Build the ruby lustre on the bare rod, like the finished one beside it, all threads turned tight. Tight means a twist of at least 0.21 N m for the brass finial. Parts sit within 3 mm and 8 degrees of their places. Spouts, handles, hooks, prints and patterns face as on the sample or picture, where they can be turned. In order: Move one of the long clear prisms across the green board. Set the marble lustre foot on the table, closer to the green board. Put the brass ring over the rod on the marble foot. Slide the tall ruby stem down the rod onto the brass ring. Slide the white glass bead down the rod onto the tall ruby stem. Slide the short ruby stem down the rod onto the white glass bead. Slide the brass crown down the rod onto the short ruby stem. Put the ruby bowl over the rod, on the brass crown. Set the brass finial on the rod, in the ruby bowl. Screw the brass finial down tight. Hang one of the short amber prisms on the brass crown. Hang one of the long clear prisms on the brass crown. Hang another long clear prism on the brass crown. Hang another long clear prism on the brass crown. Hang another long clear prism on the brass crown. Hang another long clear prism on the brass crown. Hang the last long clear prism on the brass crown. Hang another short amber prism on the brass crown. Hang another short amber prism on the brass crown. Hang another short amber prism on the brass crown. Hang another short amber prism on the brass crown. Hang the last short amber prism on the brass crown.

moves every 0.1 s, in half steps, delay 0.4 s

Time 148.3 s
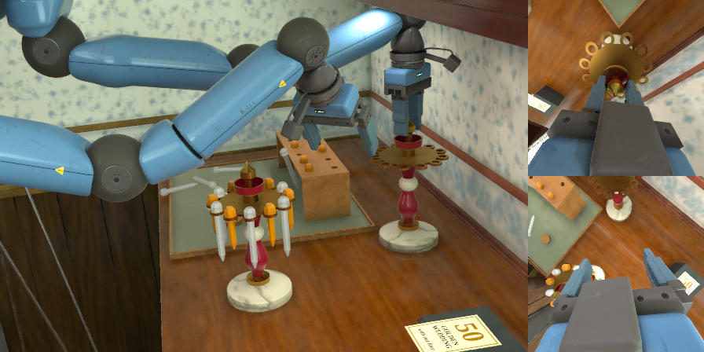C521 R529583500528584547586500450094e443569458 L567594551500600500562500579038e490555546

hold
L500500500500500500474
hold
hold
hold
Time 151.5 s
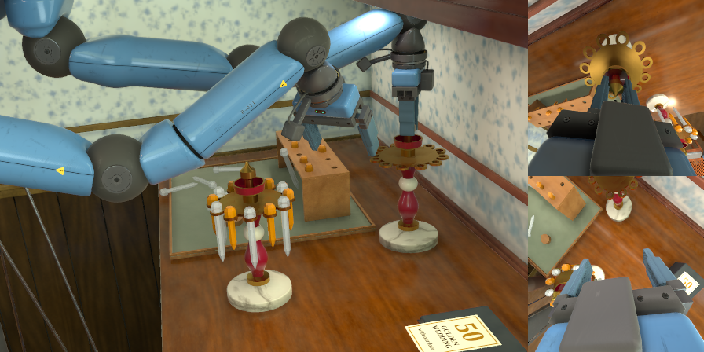C521 R529583500527584547586500450094e443569458 L567595550500600500453500412027e489556545

L496498503500608500500
L496498503500606500500
L496498503500606500500
L496498503500608500500
L498498502500604500500
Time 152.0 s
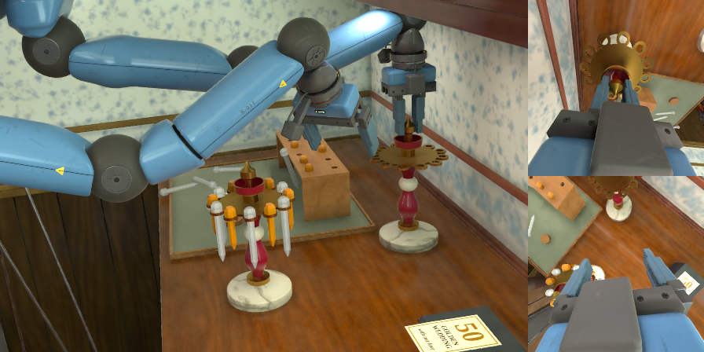C521 R529583500528584547586500450094e443569458 L567595550500600500400500495027e489556545

L498498502500584500500
L498498502500560500511
L498498502500532500500
L498498502500510500500
hold
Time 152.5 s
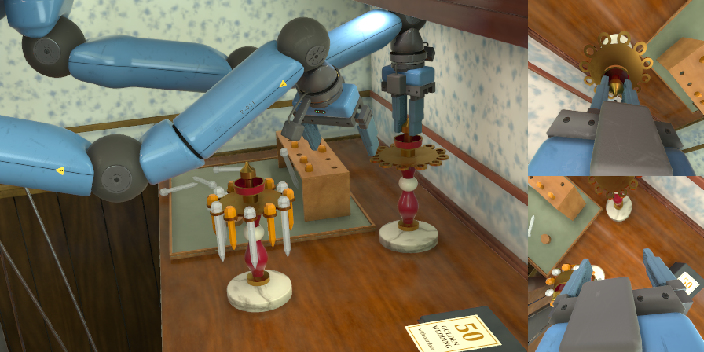C521 R529583500527584547586500450094e443569458 L567595550500600500443500582027e489556546

hold
hold
L500500498500496500500
L500500500500478500500
L500498500500454500500
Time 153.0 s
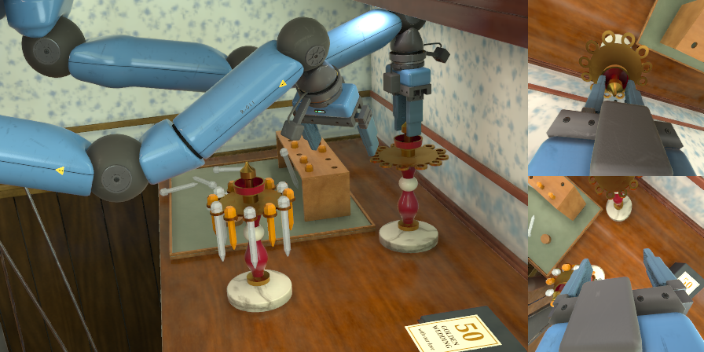C521 R529583500528584547586500450094e443569458 L567595551500600500468500595038e489556546

L500498500500424500500
L498500500500402500500
L498500500500396500500
L500498500500394500500
L500498500500392500500
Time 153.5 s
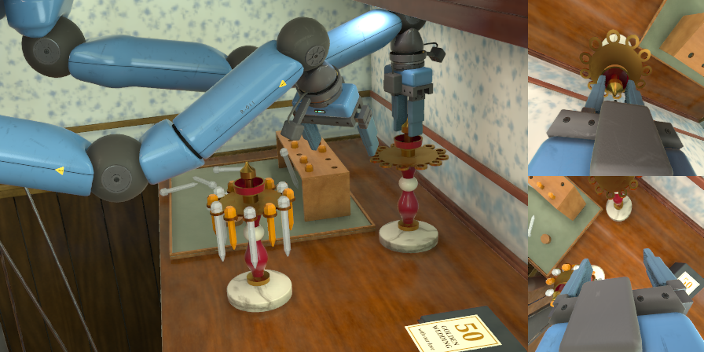C521 R529583500528584547586500450094e443569458 L567595551500600500452500588038e489556546

L500498498500392500500
L498500498500394500500
L498500500500394500500
L500500500500392500500
L500498500498392500500
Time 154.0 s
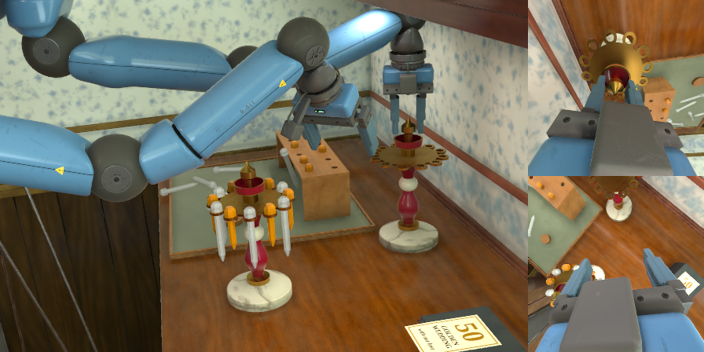C521 R529583500528584547586500450094e443569458 L567595551500600500400500508038e489556546

L500498500498394500500
L498498500500394500500
L498498500500392500500
L500500500500392500500
L500500500500394500500
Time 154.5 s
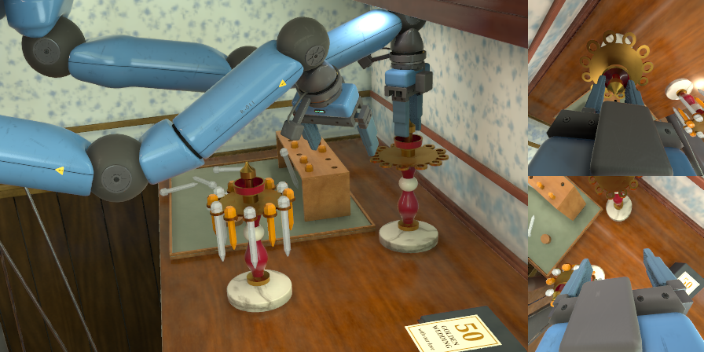C521 R529583500528584547586500450094e443569458 L567595550500600500442500419038e489556546

L500498500500394500500
L498498500500392500500
L498498500500392500500
L500500500498394500500
L500500500500394500500
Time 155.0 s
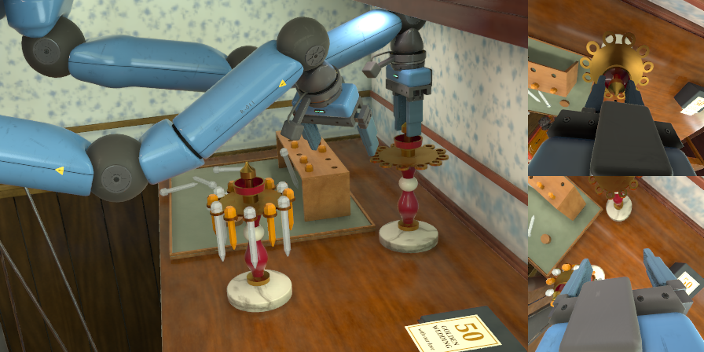C521 R529583500528584547586500450094e443569458 L567595551500600500539500408038e489556546

L498500500500392500500
L500500498500392500500
L500498500500394500500
L500498500500394500500
L498500500500392500500
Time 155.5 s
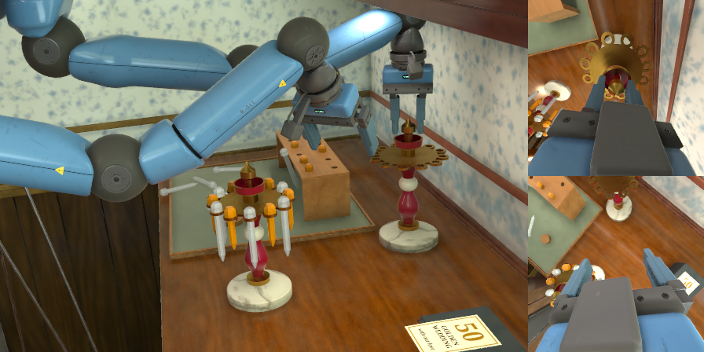C521 R529583500528584547586500450094e443569458 L567595551500600500599500486038e489556546

L498498500500396500500
L498500500500416500500
L500500500500440500500
L500498500500468500500
hold
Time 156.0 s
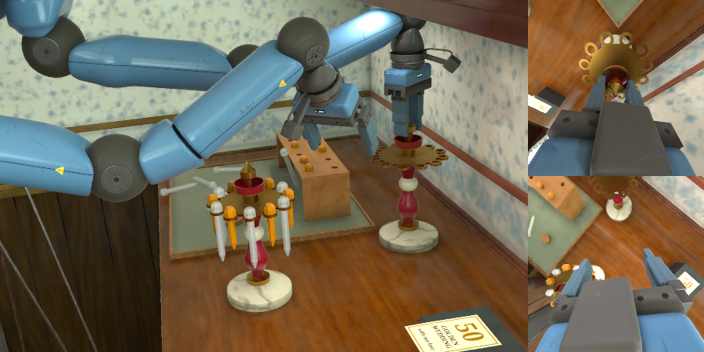C521 R529583500528584547586500450094e443569458 L567595551500600500563500578038e489556546

hold
L500500498500500500474
hold
hold
hold
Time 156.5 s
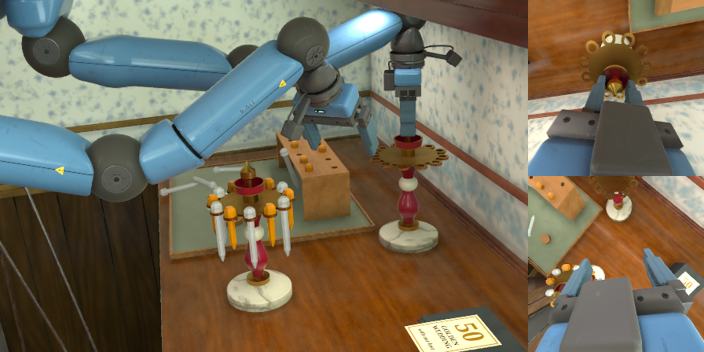C521 R529583500528584547586500450094e443569458 L567595551500600500520500598038e489556546

hold
hold
L498498500500522500500
L498500500500550500500
L498500500500576500500
L498500500500596500500
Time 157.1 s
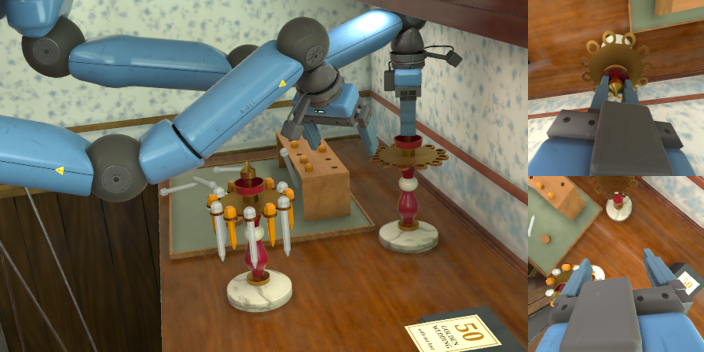C521 R529583500528584547586500450094e443569458 L567595550500600500520500598027e489556546

L498500500500604500500
L498500500500606500500
L498500500500608500500
L498500500500608500500
L498500500500608500500
